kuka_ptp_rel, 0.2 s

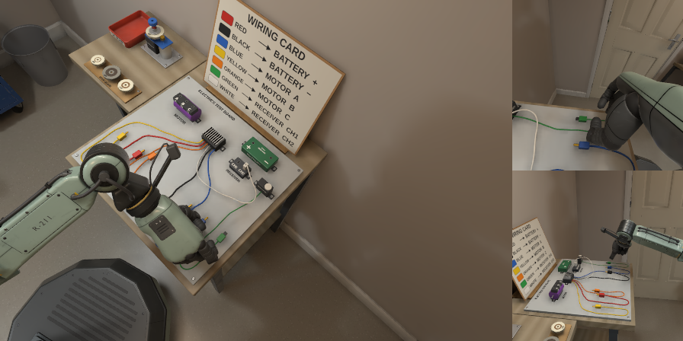R joints 24 -2 108 -45 -91 99, 426 -319 54, 27 -27 -92, -55 -83 8, 12, tips 22 34 129, 23 78 131, 8 52 90, -13 49 80. Torso joints 713. Base. Camera 315 -431 717, 42 12 -90, 45 -89 9

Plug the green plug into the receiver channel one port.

PTP_REL {A1 1.51, A2 -0.14, A3 -2.77, A4 2.47, A5 2.19, A6 6.39}
GRIP(11.7)
